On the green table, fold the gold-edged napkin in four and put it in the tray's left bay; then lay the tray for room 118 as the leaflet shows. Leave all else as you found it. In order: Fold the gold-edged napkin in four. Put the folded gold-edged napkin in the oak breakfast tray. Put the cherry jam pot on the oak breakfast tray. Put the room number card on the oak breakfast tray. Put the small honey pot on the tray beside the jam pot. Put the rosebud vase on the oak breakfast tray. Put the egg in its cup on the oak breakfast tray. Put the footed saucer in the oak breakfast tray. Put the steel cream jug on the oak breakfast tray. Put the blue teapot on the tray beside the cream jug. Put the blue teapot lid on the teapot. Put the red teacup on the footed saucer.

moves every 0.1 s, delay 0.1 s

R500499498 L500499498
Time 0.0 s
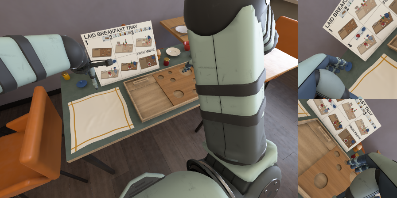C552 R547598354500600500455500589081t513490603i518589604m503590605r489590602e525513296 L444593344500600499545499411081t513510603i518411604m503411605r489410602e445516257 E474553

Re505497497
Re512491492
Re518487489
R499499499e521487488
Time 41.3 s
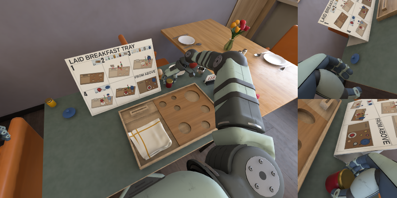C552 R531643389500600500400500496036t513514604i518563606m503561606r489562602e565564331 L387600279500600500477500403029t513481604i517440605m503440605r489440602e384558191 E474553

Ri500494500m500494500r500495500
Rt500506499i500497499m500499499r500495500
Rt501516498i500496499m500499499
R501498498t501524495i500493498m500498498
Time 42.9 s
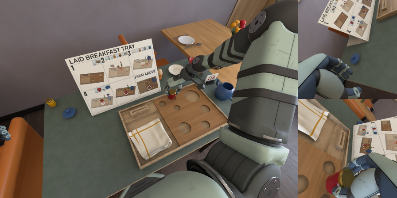C552 R529629355501600500400501497030t513517604i518559605m503559605r489552602e566528316 L386600280500600500477500403029t513481604i517440605m503440605r489440602e384558191 E474553

R480513487
R487510491
R494504495
hold
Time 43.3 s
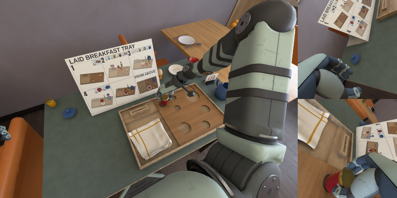C552 R521635350501600500400501497030t513517604i518559605m503559605r489552602e560529318 L387600279500600500477500403029t513481604i517440605m503440605r489440602e384558191 E474553

R501499499
hold
R500500500
R499504500501500501500
R498508500
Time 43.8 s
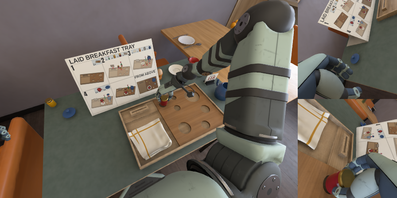C552 R520635350500600500400500497030t513517604i518559605m503559605r489552602e560529318 L387600279500600500477500403029t513481604i517440605m503440605r489440602e384558191 E474553

R499509500
R500507500
R500506500
R500506499
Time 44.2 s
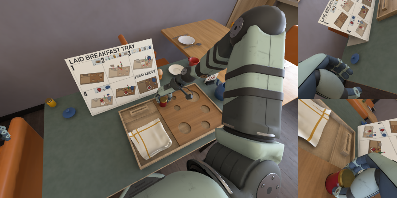C552 R520639351500600501400500497030t513517604i518559605m503559605r489552602e559532320 L387600279500600500477500403029t513481604i517440605m503440605r489440602e384558191 E474553

R501504499
hold
Rt500520495m501492498
hold
